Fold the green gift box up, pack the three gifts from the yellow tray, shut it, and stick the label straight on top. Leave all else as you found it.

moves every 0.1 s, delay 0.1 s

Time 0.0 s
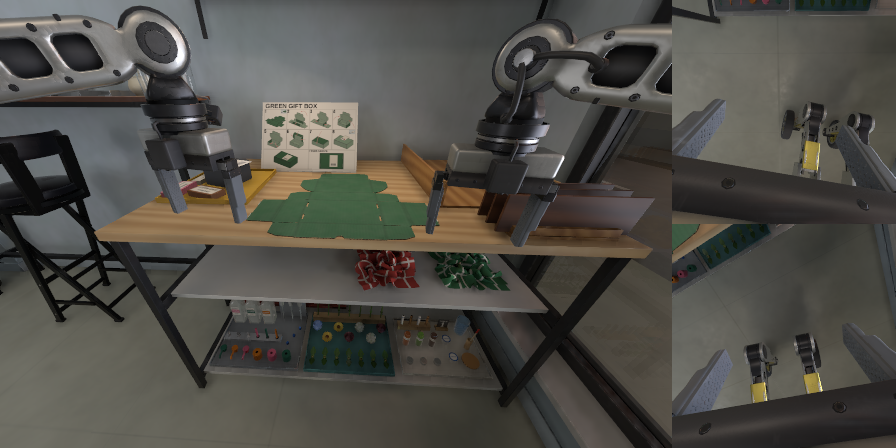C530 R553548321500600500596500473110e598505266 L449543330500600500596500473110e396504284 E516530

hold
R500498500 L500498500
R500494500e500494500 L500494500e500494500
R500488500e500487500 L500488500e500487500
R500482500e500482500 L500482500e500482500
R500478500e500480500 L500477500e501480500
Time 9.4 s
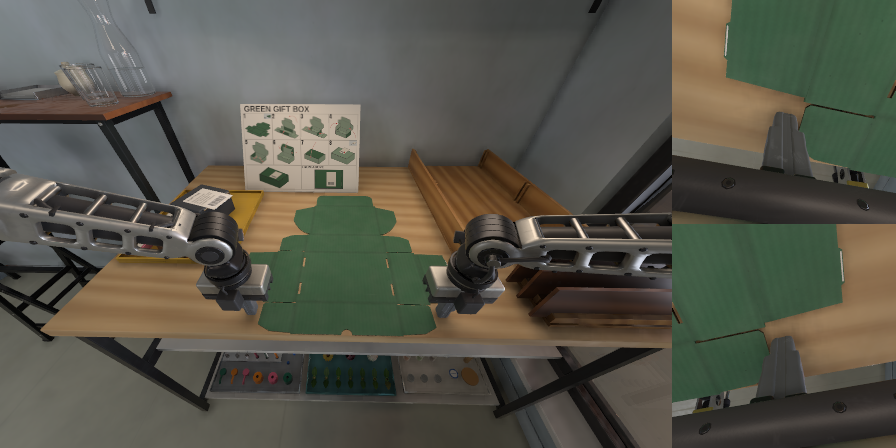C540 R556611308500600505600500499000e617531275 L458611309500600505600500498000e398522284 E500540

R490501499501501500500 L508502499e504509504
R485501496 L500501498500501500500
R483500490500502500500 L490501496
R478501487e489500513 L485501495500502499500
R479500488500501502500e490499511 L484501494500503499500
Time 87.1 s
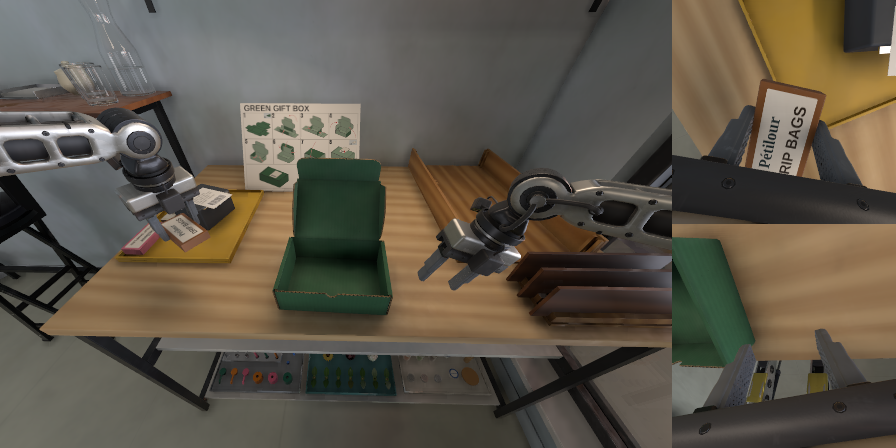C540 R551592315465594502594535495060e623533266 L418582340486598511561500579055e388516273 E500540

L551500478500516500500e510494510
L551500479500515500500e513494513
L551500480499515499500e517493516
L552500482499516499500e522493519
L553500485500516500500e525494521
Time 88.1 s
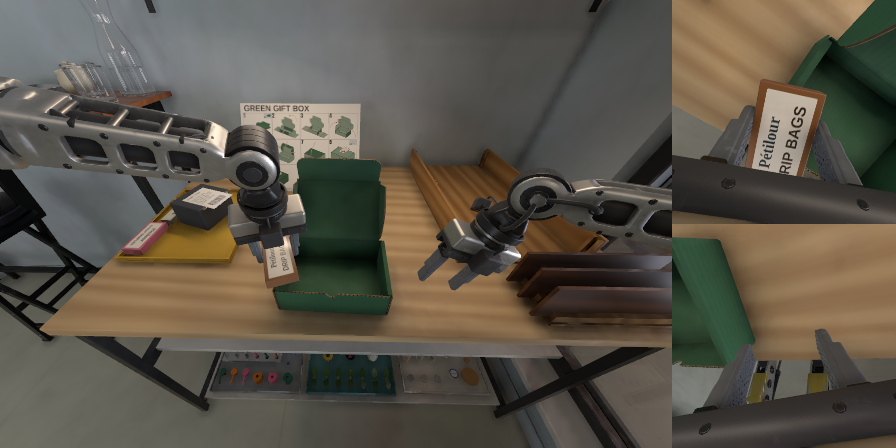C540 R551592315466594502594534495060e623533266 L476582323495598517596500529055e413510292 E500540

L553501511500516499500e544506517
L552504511500516499500e544509514
L546515509500513500500e540513511
L535530507501509500500e534520509
L522542505501506499500e523525507
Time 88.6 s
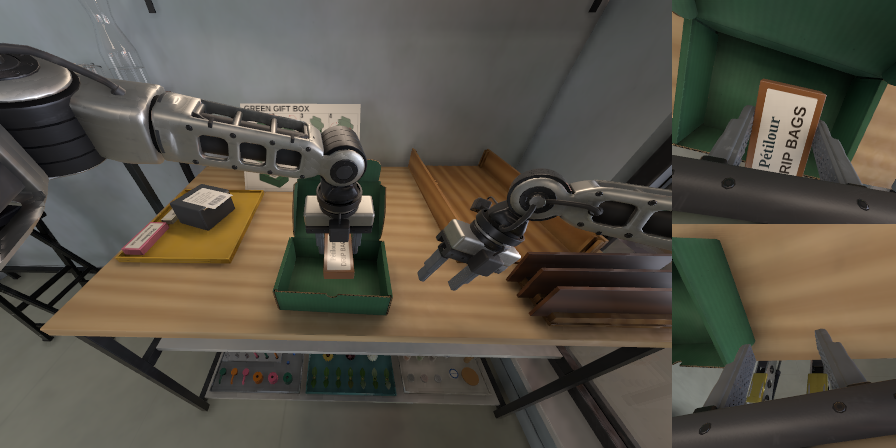C540 R550593315466594502594535495060e623533266 L504586329500599517600500500055e437514301 E500540

L510549503e514527505
L502544502
L500531500
L499517500
L499507500
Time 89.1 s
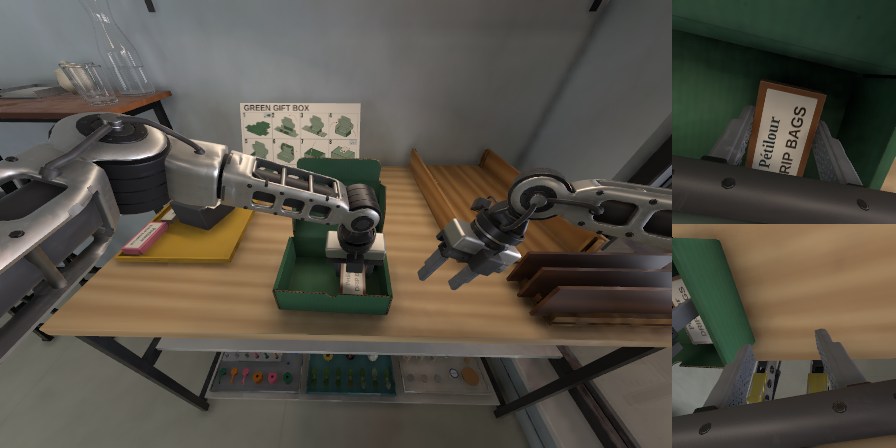C540 R551592315466594502594535495060e623533266 L511607330501598517600500495055e445527303 E500540

hold
hold
hold
hold
L500500500500500500519
hold
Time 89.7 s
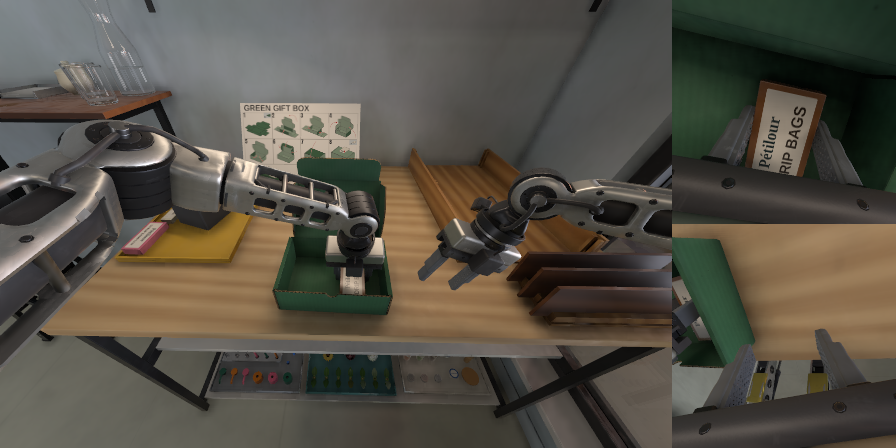C540 R551592315465594502594535495060e623533266 L511609330501598518600500495056e445528304 E500540

hold
hold
L499488500
L499467500
L495453500500502500500e491473497
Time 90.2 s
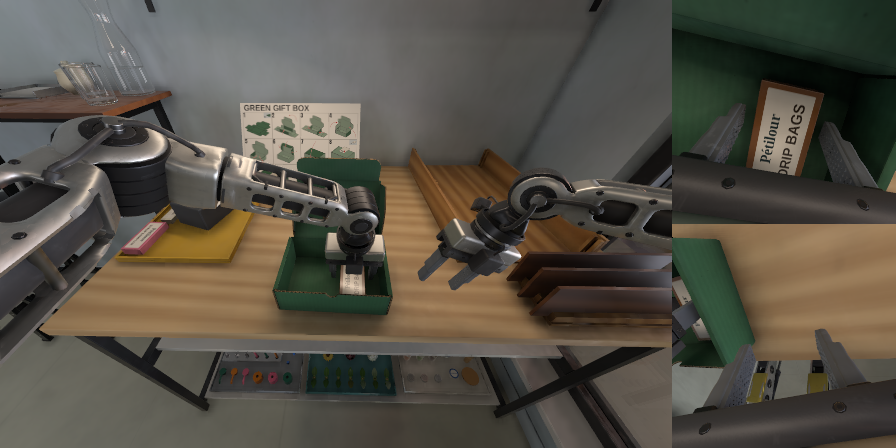C540 R551592315465594502594535495060e623533266 L510605330501598518600500495074e445527303 E500540

L489451499499504501500e485471495
L480459497499508501500e476478494
R500500500 L468473496499512501500e465485492
L460486495498515501500e459491490
L459495494498516502500
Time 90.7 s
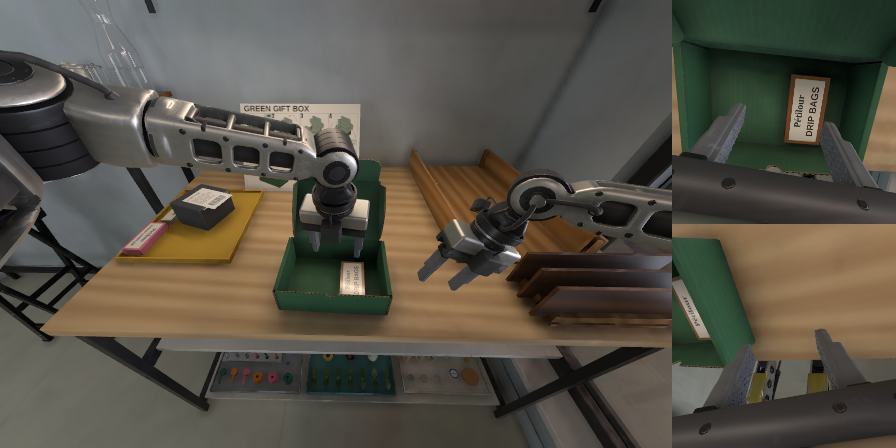C540 R551593315465594502594535495060e623533266 L499584329503599516598501480074e433514300 E500540

L459499494499517502500
L457501494498518502500
L455501494498518502500
L454501494498518502500
L454500496498518502500e466501477
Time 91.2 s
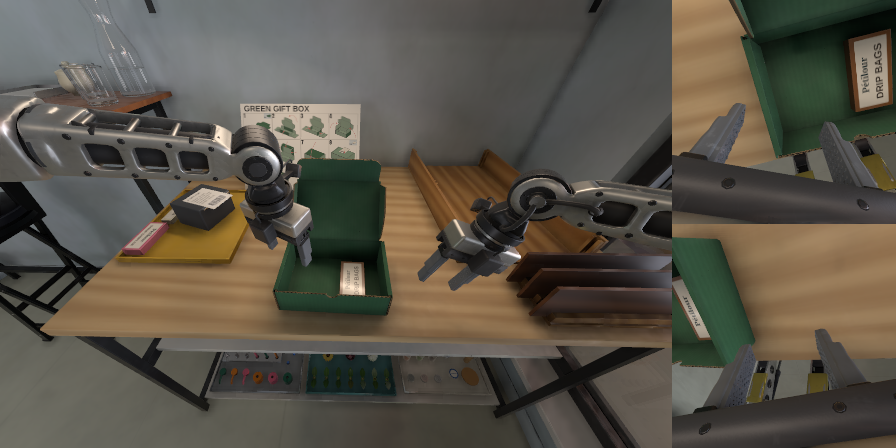C540 R551593315465594502594535495060e623533266 L475584325505599512586503448074e410515292 E500540

L455500498498517502500
L456500502499517502500
L456500505499518503500
L455500509498518503500
L454500512498518502500
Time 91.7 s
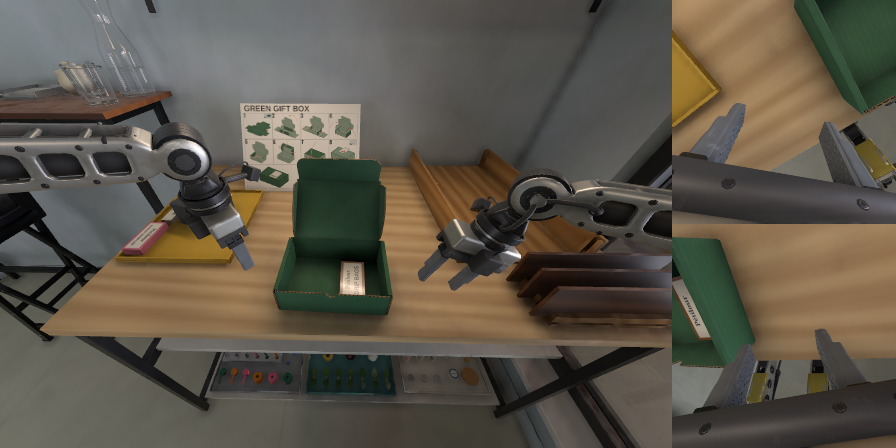C540 R551592315465594502594535495060e623533266 L450584325504600508563504423074e393518279 E500540

L454500514498518502500
L455500516499518502500e491503489
L457501516499518502500e494501492
L458500516499518502500
L461500515499518502500
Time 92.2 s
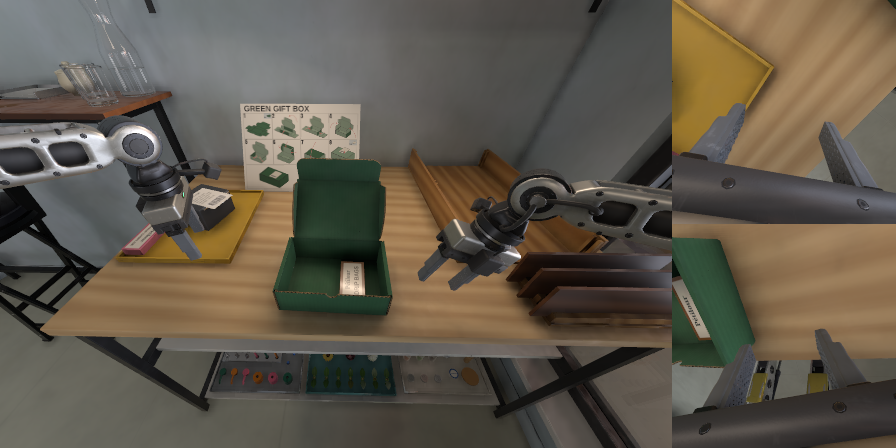C540 R551592315465594502594535495060e623533266 L425584333503600504534502406074e386521271 E500540

L465500514499518502500
L468506512499516502500
L469515510499512502500
L472526509499509502500
L477533508500508501500e503509506
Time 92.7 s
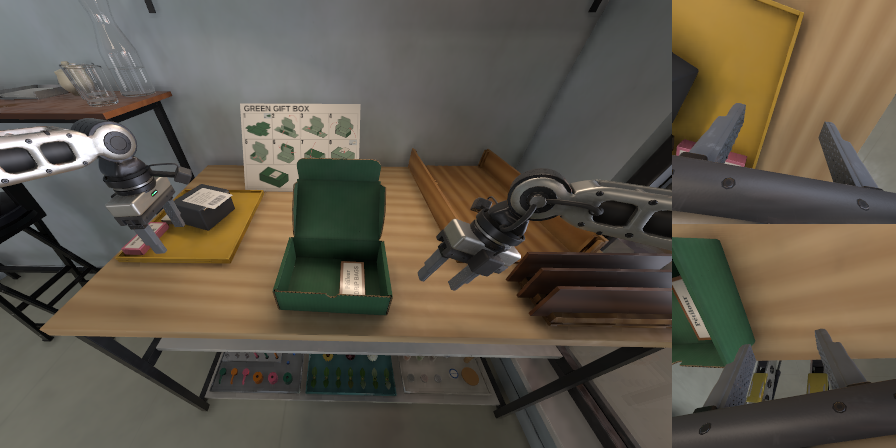C540 R551592315465594502594535495060e623533266 L407589340501600501506500400074e385524271 E500540

L485528505500506501500
L494513502
hold
hold
L500508500500500500460
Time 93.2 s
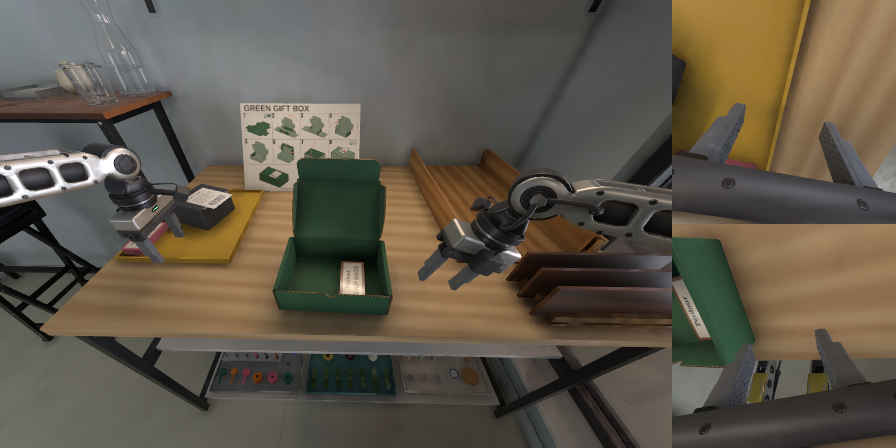C540 R551592315465594502594535495060e623533266 L401598342500600500499500400074e386527273 E500540

L500516500500500500460
L500518500500500500462
L500517500
L500516500
L501514500
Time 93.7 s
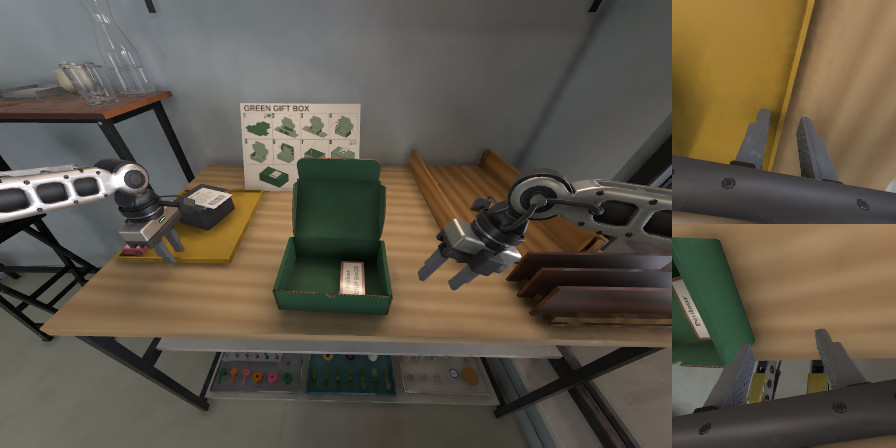C540 R551592315465594502594535495060e623533266 L401606342500600500499500400028e387530274 E500540

L501508500
hold
hold
L500500500500499500472
hold
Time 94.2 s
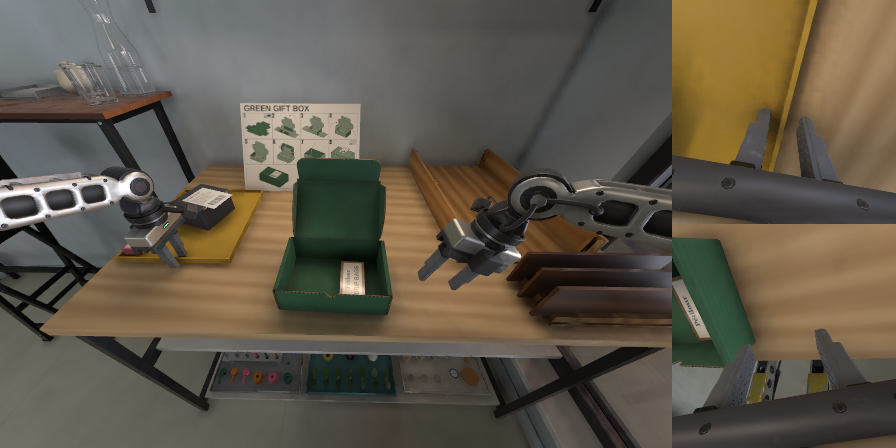C540 R551592315465594502594535495060e623533266 L401609342500600500499500400022e387532275 E500540

L500500500500500500500
hold
L500500498
L500500493
L500500486
L500500476
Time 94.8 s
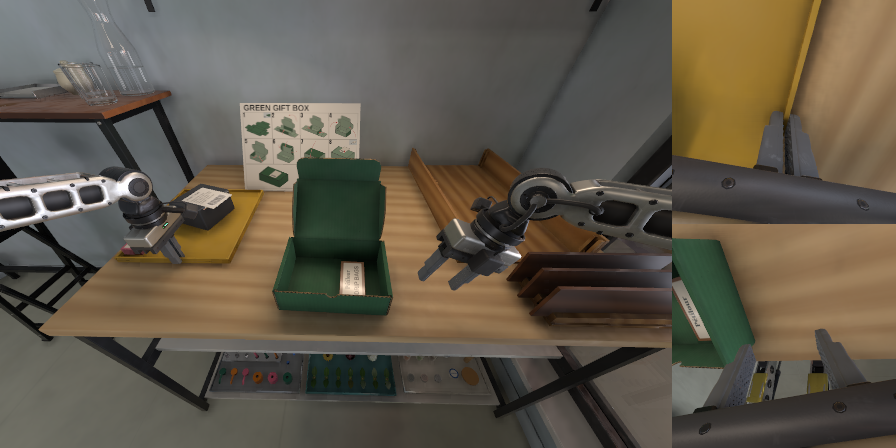C540 R551592314466594502594535495060e623533265 L401609341500600502500502400005e387531273 E500540

L499500468
L498500464
L498500462e485497472
L499500461e486498471
L499500461e487500470
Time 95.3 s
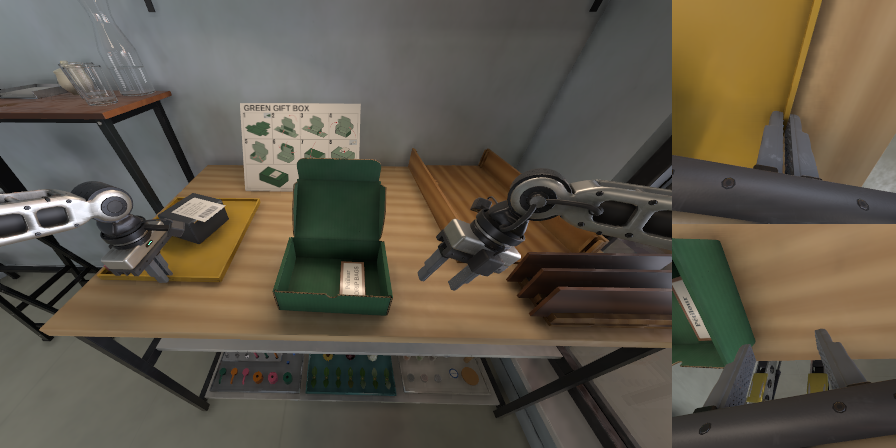C540 R551593315465594502594535495060e623533265 L401609326500600502499502400005e380531262 E500540

L499500461
L499500461
L499500463
L499500467
L500500472
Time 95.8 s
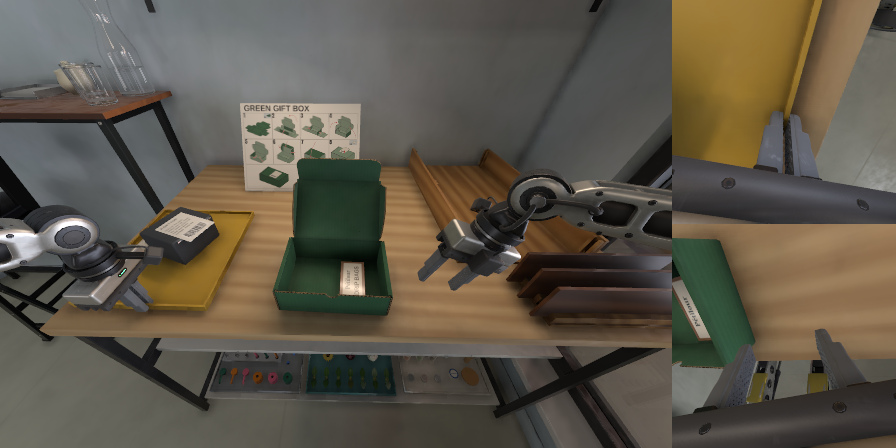C540 R551593315465594502594535495060e623533265 L401609309499600502498502400005e374532246 E500540

L500500478
L500500485
hold
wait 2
L500499499500500500500
hold
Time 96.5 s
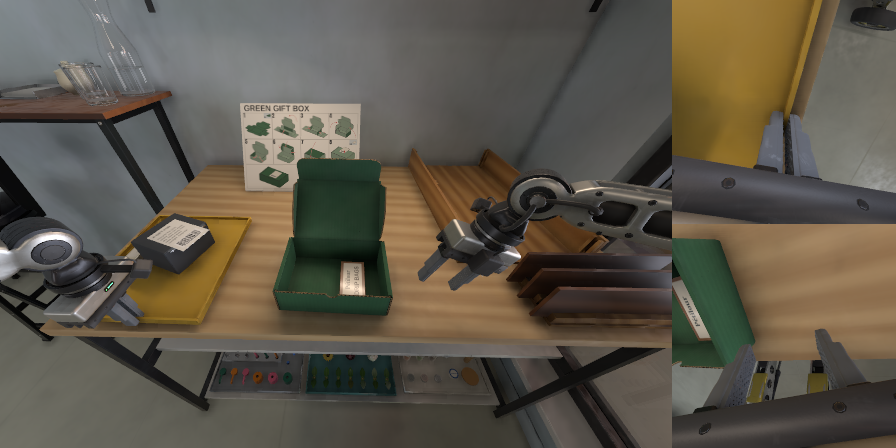C540 R551593315465594502594535495060e623533265 L401609303500600502498502400005e373533239 E500540

hold
hold
L500500500
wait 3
L500500500500500500523
hold
hold
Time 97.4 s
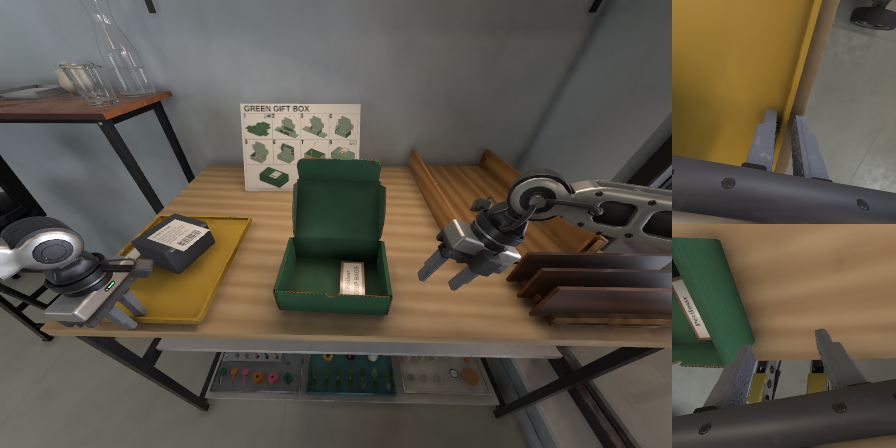C540 R551593315465594502594535495060e623533266 L401609303500600501498501400028e373533240 E500540

hold
L500497499
L500485497499499499500
L499471496
L498460498499499500500
L497457501500497500500
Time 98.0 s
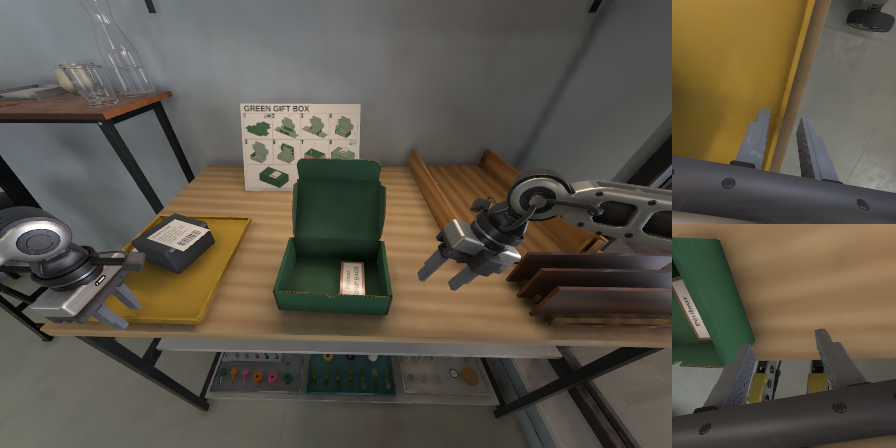C540 R551593315465594502594535495060e623533266 L400603302501600501499501400028e372533237 E500540

L495468503500491500500
L492481505499485500500
L489487507499482500500
L487488509500482500500
L486490510500482500500
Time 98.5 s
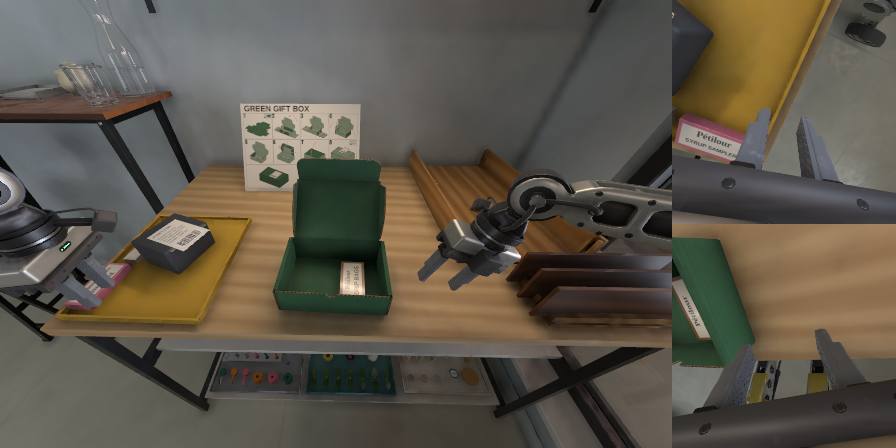C540 R551593315465594502594535495060e623533266 L397587304501600500519500402028e372531236 E500540

L486493510500482500500
L486497509500482501500
L487499508500483501500
L488500508500483500500
L488500508500482500500
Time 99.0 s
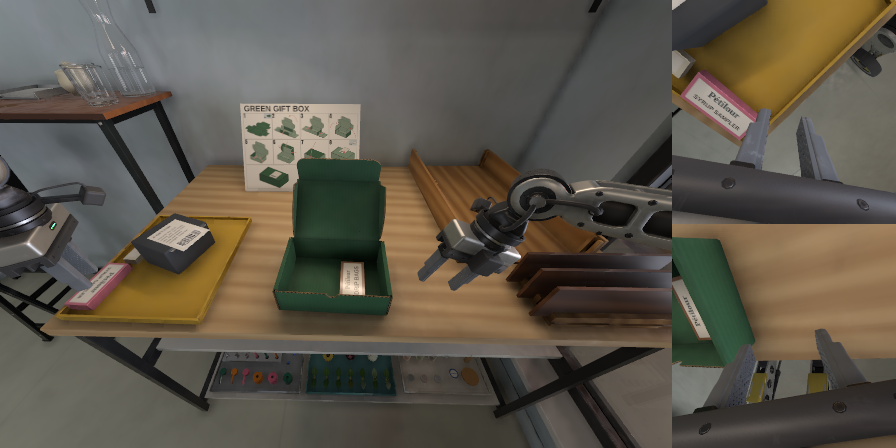C540 R551592315465594502594535495060e623533266 L389584309500600500551500414028e372531239 E500540

L487500508500482500500
L487500508500482500500
L488500508500482500500
L488500508500483500500
L488500508500483501500
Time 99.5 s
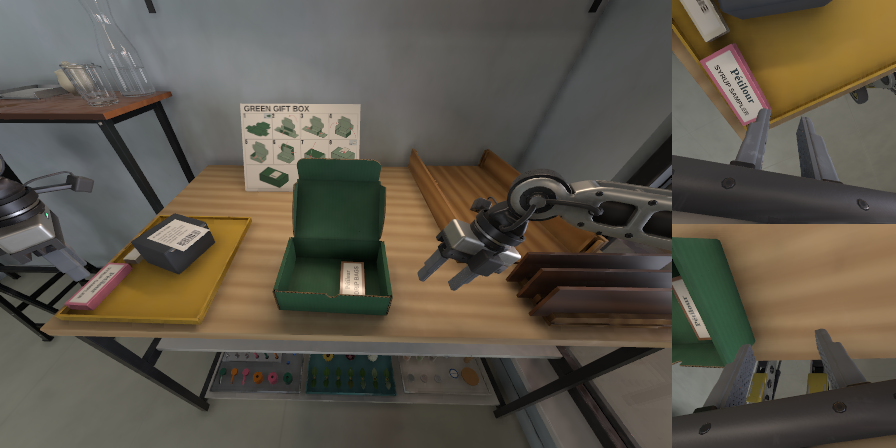C540 R551592315465594502594535495060e623533266 L382584313501600500577499437028e373530242 E500540

L488501508500482501500
L487504508500482500500e502496506
L485507509500483500500e503495508
L486510510501483500500
L486514509501482500500
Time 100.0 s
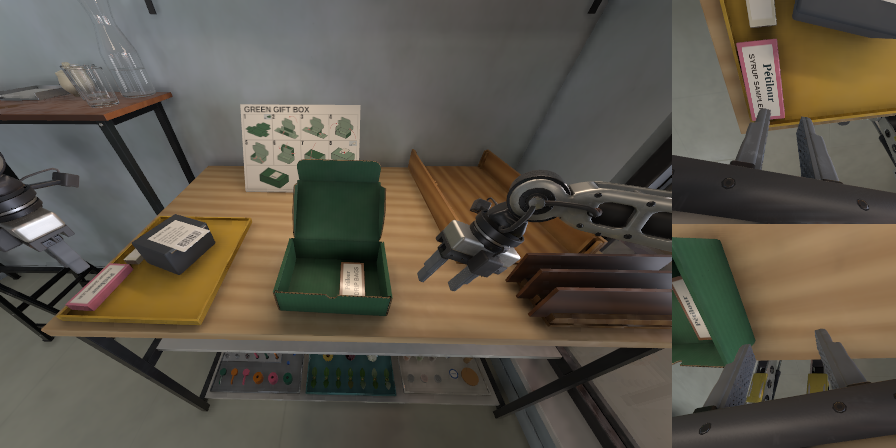C540 R551593315465594502594535495060e623533266 L375586318500600500594499466028e374529246 E500540

L487517508500482500500
L489516507500484501500
L494510504500491501500
L498503501
hold
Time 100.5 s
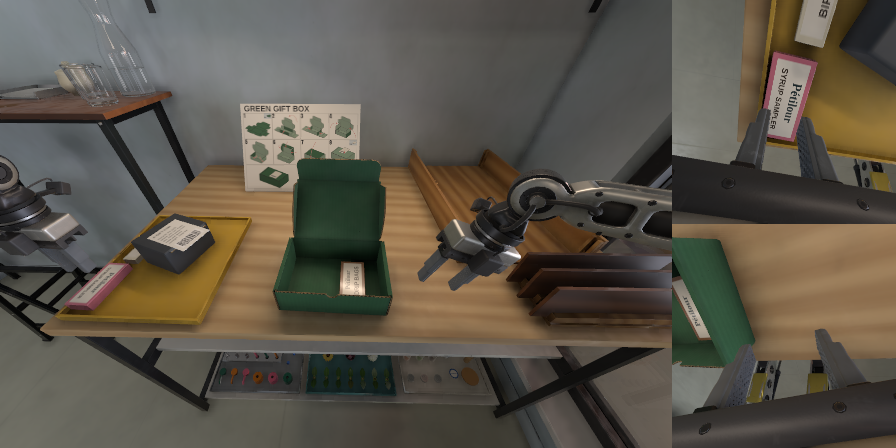C540 R551593315466594502594535495060e623533266 L369593322500600500600500494028e375530250 E500540

hold
L501514501500500500540
L502527501500501500540
L501530500500501500538
L501525500
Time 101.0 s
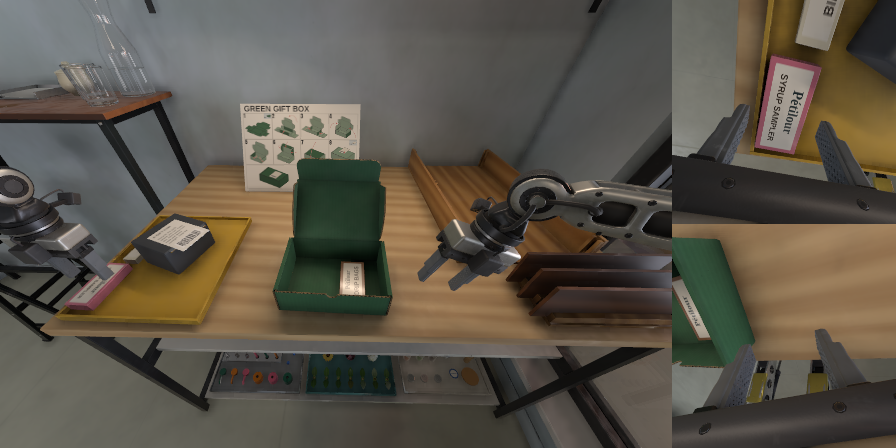C540 R551593315465594502594535495060e623533266 L369601322500600500600500494068e375531251 E500540

L500520500
L500516500
L500509500
hold
L500500500
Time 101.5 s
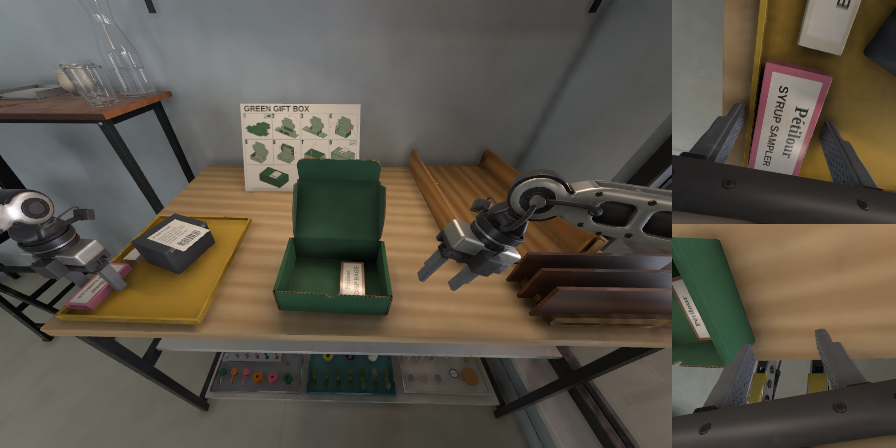C540 R551593315465594502594535495060e623533266 L369609322500600500600500494074e376533253 E500540

hold
L500500500500501500472
hold
hold
L504500500500500499500
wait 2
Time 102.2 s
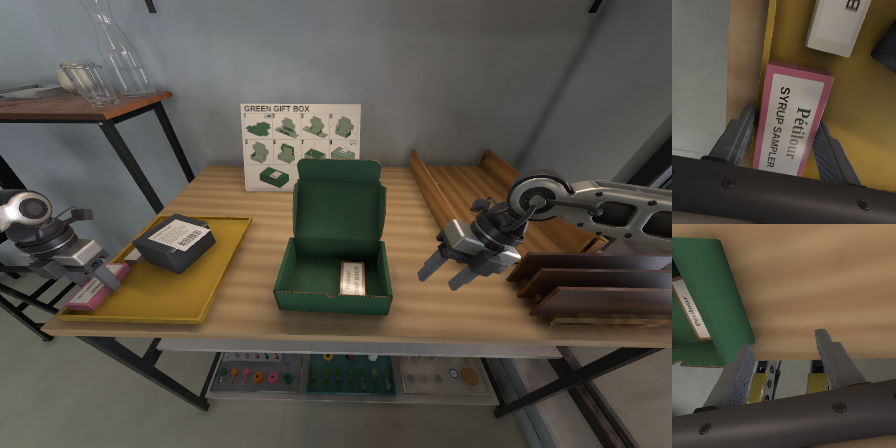C540 R551593315466594502594535495060e623533266 L368609322500600500600500495055e376533253 E500540

hold
hold
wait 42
L504497500
L504484500
L504466501
